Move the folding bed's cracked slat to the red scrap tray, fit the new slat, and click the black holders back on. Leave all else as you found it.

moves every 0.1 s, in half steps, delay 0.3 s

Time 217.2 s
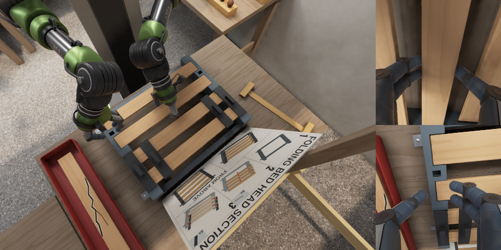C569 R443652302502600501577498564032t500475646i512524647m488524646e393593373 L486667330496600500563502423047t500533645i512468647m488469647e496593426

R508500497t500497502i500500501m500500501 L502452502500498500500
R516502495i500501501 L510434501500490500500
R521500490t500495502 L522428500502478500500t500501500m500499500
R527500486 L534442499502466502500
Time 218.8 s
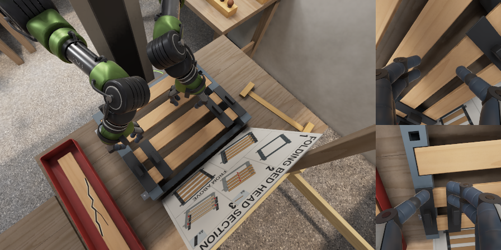C569 R460653293503600503577496564026t500478645i512521647m488521647e406591361 L506654329494600498598505479053t500536645i512466646m488465647e494593421

R544500478502500498500 L552498500502450500500
R544500478502500498500 L550498500502450500500
R542500479 L550498498502450500500
R540498479 L550498500502450500500
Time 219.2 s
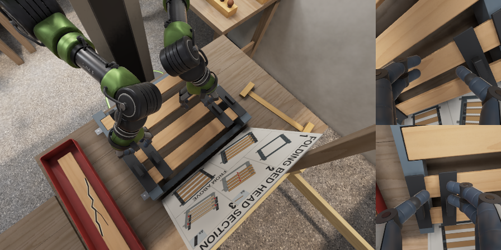C569 R467653290504600503577495564026t500478645i512521647m488521647e412590356 L514654329494600497600506506053t500536645i512466646m488465647e494593416

R537498481500500498500 L552498498502450500500
R531500485 L552498500502448502500
R527500488 L552498500500450502500
R521500490500500498500 L546498500500452502500
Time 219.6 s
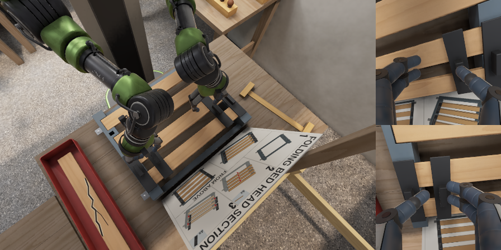C569 R474653286505600504577494564026t500478645i512521647m488521647e419587351 L522654328494600497594506533053t500536645i512466646m488465647e495593410

R515498493 L540498501500460500500
L528498502502472500500
hold
L504498502
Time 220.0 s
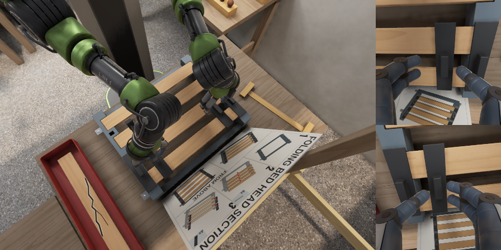C569 R478654284505600504577493564026t500478645i512521647m488521647e423585348 L531654328494600495582508557053t500536645i512466646m488465647e497592405

hold
hold
hold
hold
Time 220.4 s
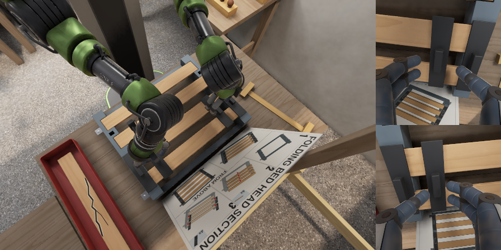C569 R479654283506600504577493564026t500478645i512521647m488521647e424584347 L533654328495600496576507564053t500536645i512466646m488465647e498592402

L496498500
R496498500
hold
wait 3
R498514502 L498514500t500492500i500505500m500508500
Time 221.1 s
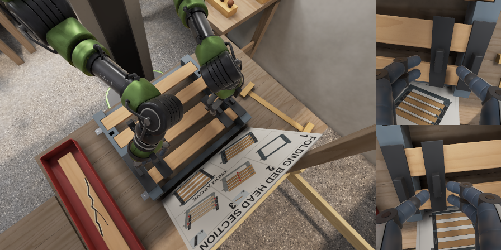C569 R479653283506600504577493564026t500478645i512521647m488521647e424584347 L533654328495600496576507564053t500536645i512466646m488465647e498592402

R498530502 L498530500t500490500m500510500
R498542502 L498540500t500495500i500505500m500505500
R498542502 L498542500t500496500i500505500m500505500
R496532502 L498530500i500505500
L498516502i500501500m500502500
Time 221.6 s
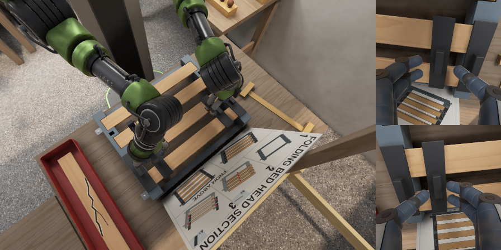C569 R479655283506600504577493564026t500478645i512521647m488521647e424584347 L533655328495600496576507564043t500530645i512469647m488471647e499592402

R498506502 Lt500493499i500505499m500506499
Lt500498500i500502500m500502500
Lt500501500m500499500
hold
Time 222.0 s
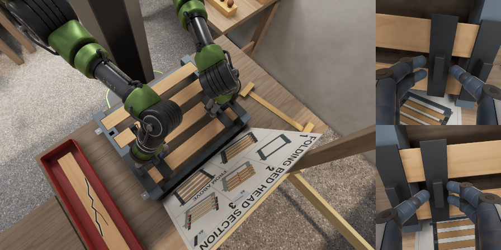C569 R479661283506600504577493564026t500478645i512521647m488521647e425584347 L533661328494600496576507564035t500526645i512474647m488475647e499592401

Rt500504500i500496500m500496500 Lt500497500i500503500m500504500
Rt500505500i500495500m500495500 Li500505500m500505500
Rt500505500i500495500m500495500
Rt500505500i500495500m500495500 Lt500496500i500505500m500505500
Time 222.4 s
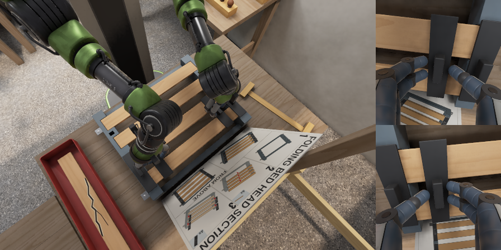C569 R479661283506600504577493564026t500478645i512521647m488521647e425584346 L533661328495600496576507564032t500525645i512476646m488476646e499592401

Rt500505500i500495500m500495500 Li500505500m500505500
Rt500505500i500495500m500495500 Lt500496500i500505500m500505500
Rt500500499i500499500m500498500 Lt500496500i500505500m500505500
Rt500509496i500492497m500493497 Lt500496500i500505500m500505500
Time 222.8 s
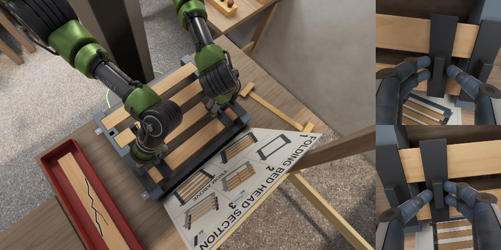C569 R479661283506600504577493564015t500484645i512515647m488516647e425584346 L533661328495600496576507564023t500520645i512480646m488481646e499592401

Rt500518491i500485493m500486494 Lt500496500i500505500m500505500
Rt500525487i500480491m500481491 Lt500501500i500505500m500500499
Ri500481491 Lt500496498i500503498m500504498
Lt500486494i500510495m500511495
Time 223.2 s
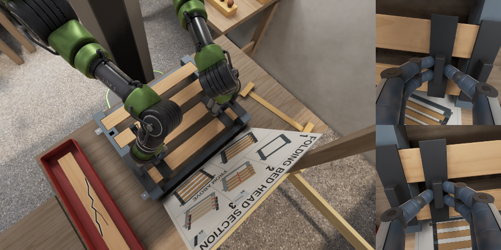C569 R479661283506600504577493564011t500485645i512513647m488513647e425584346 L533661328495600496576507564013t500516645i512486647m488487647e499592401

Lt500477488i500515492m500518492
Rt500522489 Lt500476488i500517492m500519492
R498494502 L498494500t500478489
R498478502 L498478502
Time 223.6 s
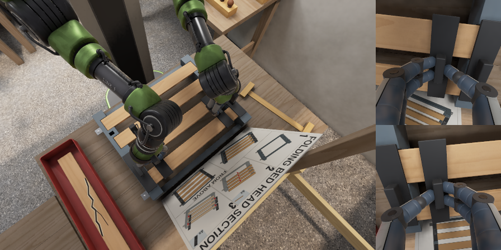C569 R479661283506600504577493564008t500488644i512512646m488513646e425584346 L533661328495600496576507564010t500515645i512488646m488488646e499592401

R492460505 L496460506m500519491
R465454519 L487454537
R433460538 L476462572
R404476556 L464476605
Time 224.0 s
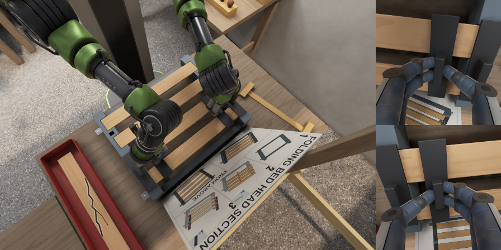C569 R479661284506600504577493564008t500488644i512512646m488513646e424584347 L533660328495600496576507564008t500513644i512489646m488488646e499592401

R387488565 L458488624
R379496570 L457494632
R379498570 L457498634
R379500570 L457500632
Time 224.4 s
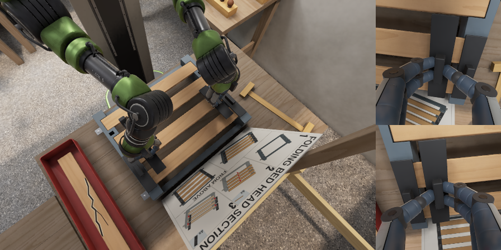C569 R471654287506600504577493564008t500488644i512512646m488513646e416588353 L530654336495600495576507564008t500513644i512489646m488489646e496593410

R387502565 L458502626
R408512554 L466512601
R435520537 L476520572
R464520521 L487520539
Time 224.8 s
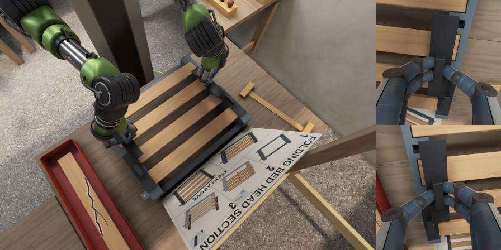C569 R453654298506600504577493564008t500488644i512512646m488513646e400593366 L524654356495600495576507564008t500513644i512489646m488489646e490592431

hold
hold
hold
hold
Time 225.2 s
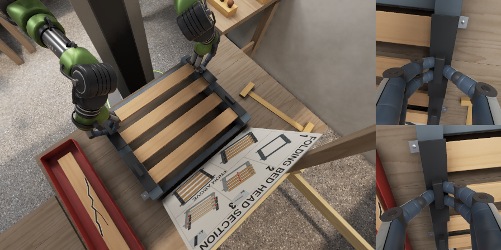C569 R440656305506600504577493564008t500488644i512512646m488513646e390593376 L519656370495600495576507564008t500513644i512489646m488489646e487589444

hold
hold
hold
R500502502 L498502502
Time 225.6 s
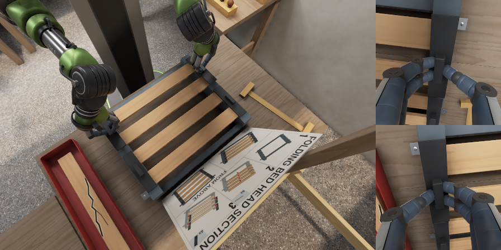C569 R440657305506600504577493564008t500488644i512512646m488513646e390593376 L519657370495600496576507564008t500513644i512489646m488489646e487589444

R500506502 L498506502
R500510502 L496510502
R500512502t500521490i500480491m500481491 L498512502
R500516502 L498516502
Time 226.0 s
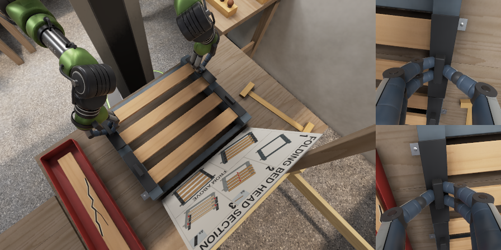C569 R440657306506600504577493564008t500488644i512512646m488513646e390593376 L519657370495600496576507564008t500513644i512489646m488489646e487589444

R500520502 L498520502
R500524502 L498526502
R498528502 L498528502
R500522502 L498524502
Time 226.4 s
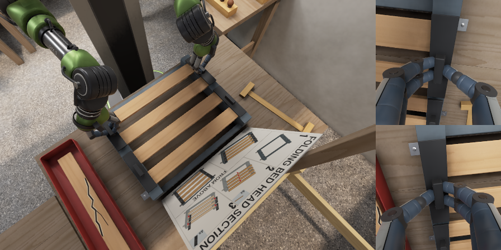C569 R440659306506600504577493564008t500487644i512512646m488512646e390593376 L519659371495600496576507564008t500513644i512489646m488489646e487589444

R500522502
R500512502502500500500t500523488i500482492m500482492 L498512500
R500504502 L498504500
R500496502 L498496500
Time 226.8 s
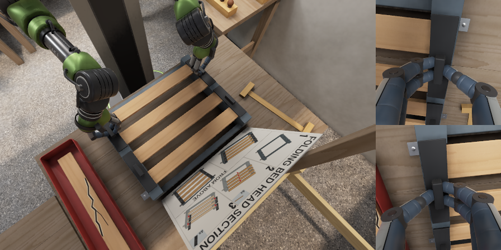C569 R440662306506600504577493564008t500487644i512512646m488512646e390593375 L519661371495600495576507564008t500513644i512489645m488489646e487589444

R500492504 L498492500
R500492504
hold
L498494502
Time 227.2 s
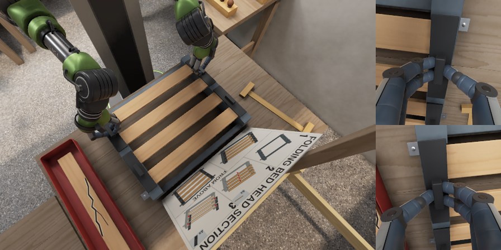C569 R440662306506600504577493564008t500487644i512512646m488512646e390593375 L519661371495600495576507564008t500514644i512489645m488489645e487589444

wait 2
Rt500512495i500490496m500491496 Lt500488495i500509496m500509496
R500496502t500500499i500499500m500499500 L498496502t500501500i500501500m500501500
Rt500499500i500501500m500501500 Lt500501500i500499500m500499500
Rt500498500i500503500m500503500 Lt500502500i500497500m500497500
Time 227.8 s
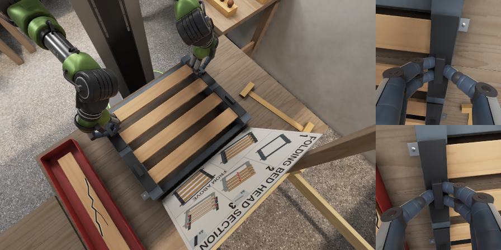C569 R440661306506600505577493564008t500487644i512512646m488512646e390593376 L519661370495600496576507564008t500514644i512489646m488489646e487589444

Rt500498500i500504500m500504500 Lt500503500i500496500m500496500
R500494502t500493500i500509500m500508500 L500496500t500508500i500491500m500490500
R500478502t500483500i500517500m500516500 L500480500t500517500i500483500m500482500
R500456502t500477500i500523500m500523500 L500456500t500523501i500476501m500476501
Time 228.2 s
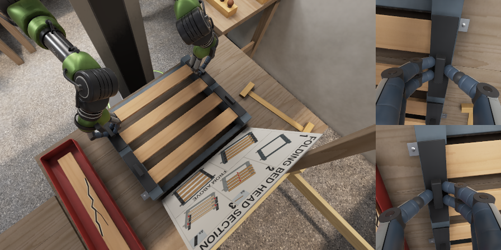C569 R440661306506600505577492564014t500483645i512514647m488514646e390593376 L519661371495600496576507564014t500517645i512486646m488486646e487589444

R498428502t500474500i500526500m500527500 L498428502t500527500i500472500m500473500
R498408502t500478500i500524500m500524500 L498408502t500522500i500476500m500477500
R498410502 L498410502t500513500
R498424502 L498424502
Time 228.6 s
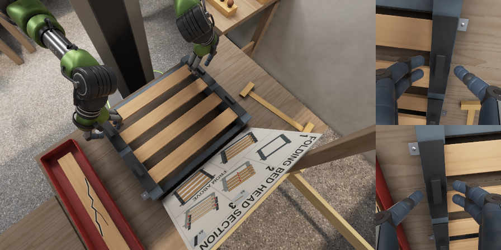C569 R440657306506600505577492564052t500464645i512533647m488533647e390593376 L519657370495600496576507564054t500537645i512467647m488466647e487589444

R498452502 L498452502
L500474502
hold
hold
